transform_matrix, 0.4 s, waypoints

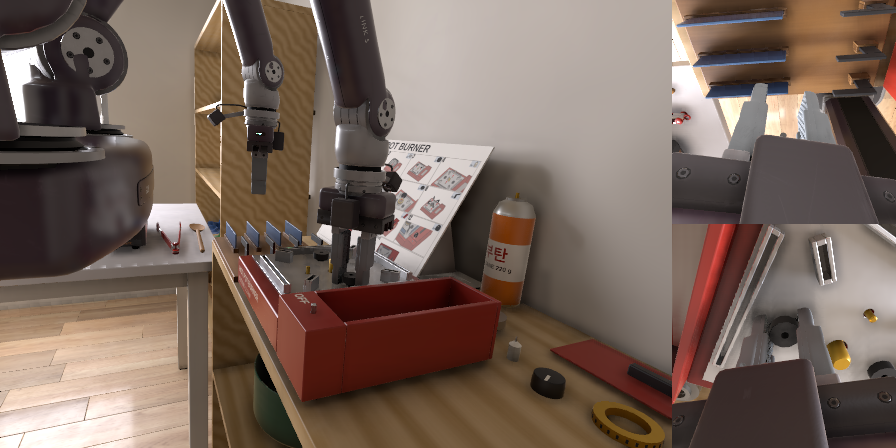R 404 -30 72, 0 0 -100, -62 78 0, 25. L 349 301 151, -1 0 -100, -26 -97 0, 30. Base. Camera 158 -492 262, 41 88 -22, 91 -41 7
right matrix: -0.782 -0.624 -0.002 0.404 -0.624 0.782 -0.001 -0.030 0.002 0.001 -1.000 0.072; gripper: 0.025
left matrix: 0.967 -0.255 -0.009 0.349 -0.255 -0.967 0.004 0.301 -0.010 -0.001 -1.000 0.151; gripper: 0.030
base: 0.000 0.000 0.000

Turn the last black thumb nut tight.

right matrix: -0.782 -0.624 -0.003 0.404 -0.624 0.782 -0.001 -0.029 0.003 0.001 -1.000 0.072; gripper: 0.040
left matrix: 0.967 -0.255 -0.008 0.349 -0.255 -0.967 0.004 0.301 -0.009 -0.002 -1.000 0.151
